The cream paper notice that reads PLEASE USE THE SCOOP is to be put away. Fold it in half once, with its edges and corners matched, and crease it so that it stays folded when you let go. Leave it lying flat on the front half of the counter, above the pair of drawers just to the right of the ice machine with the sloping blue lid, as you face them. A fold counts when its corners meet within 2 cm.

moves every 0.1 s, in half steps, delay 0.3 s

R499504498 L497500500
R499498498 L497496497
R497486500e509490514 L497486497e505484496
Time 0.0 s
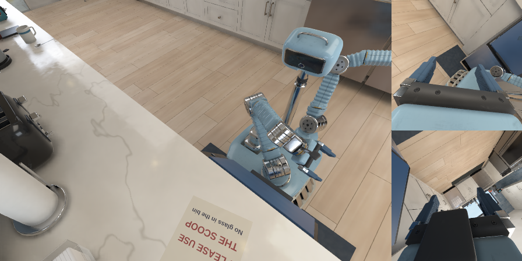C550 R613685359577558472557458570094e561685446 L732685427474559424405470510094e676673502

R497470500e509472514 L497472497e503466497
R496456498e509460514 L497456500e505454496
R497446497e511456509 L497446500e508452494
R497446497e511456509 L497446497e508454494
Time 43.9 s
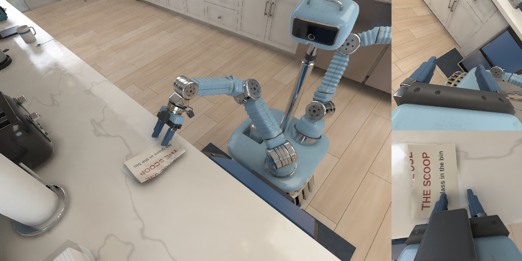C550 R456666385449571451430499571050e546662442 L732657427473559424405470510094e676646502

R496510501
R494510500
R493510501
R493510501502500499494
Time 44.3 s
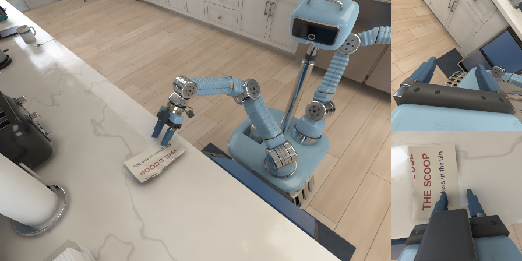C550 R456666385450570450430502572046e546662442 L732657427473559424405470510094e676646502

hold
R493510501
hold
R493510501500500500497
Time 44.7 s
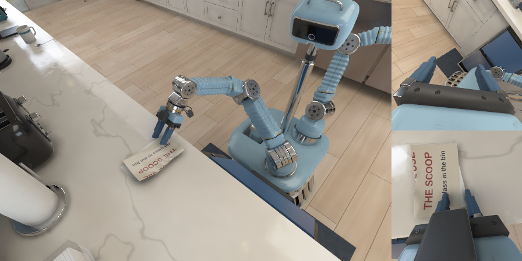C550 R455666385450571450430502572039e546663442 L732657427473559424405470510094e676646502

R491510502
hold
hold
R493510501
hold
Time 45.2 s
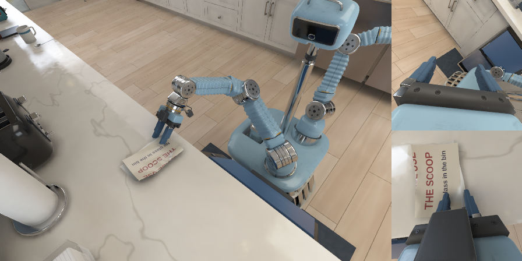C550 R455666386450570449430502571036e546663442 L732657427473559424405470510094e676646502

hold
R496510498503500500508
R497510497503500500512
R499510496
R500510494
R500508494
R500506494
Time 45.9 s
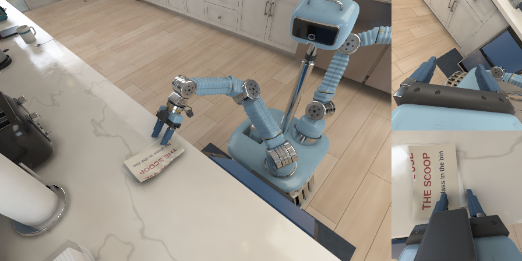C550 R455666385450570450430501571048e546663442 L732657427473559424405470510094e676646502

R499502496
R499494496502500499503
R499484498
R503476503
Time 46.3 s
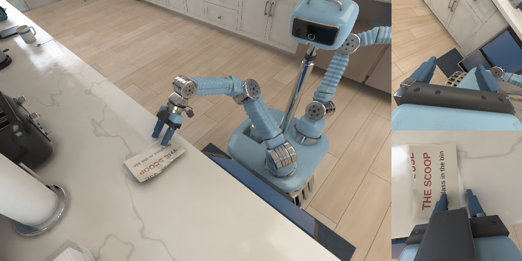C550 R456666385450571450430501571048e546662442 L732657427474559424405470510094e676646502

R505470506501500502500
R509468508
R507480505501500502500
R501494502
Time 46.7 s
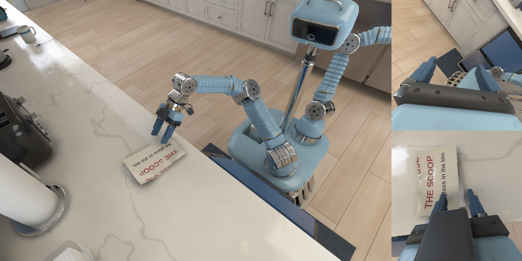C550 R457661386450571450430501572051e546661439 L732657427474559424405470510094e676646502

hold
hold
hold
hold
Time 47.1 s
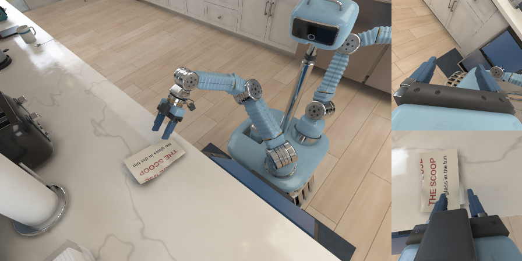C550 R458658386450571451430500571051e547660439 L732657427473559424405470510094e676646502

hold
R497504500
hold
hold
R496504498
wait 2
R498506457506504495503
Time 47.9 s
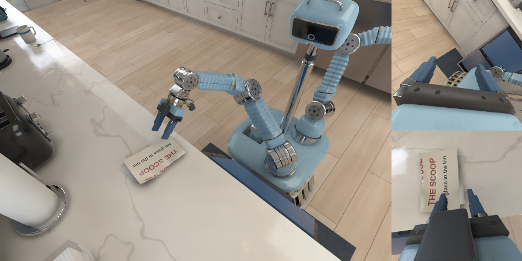C550 R457658387450571451430500571051e547660439 L732657427473559424405470510094e676646502

R497508419509508489505
R497512400511510488500
R496514417509508489500
R495514441508506494500
R495516460505504496500
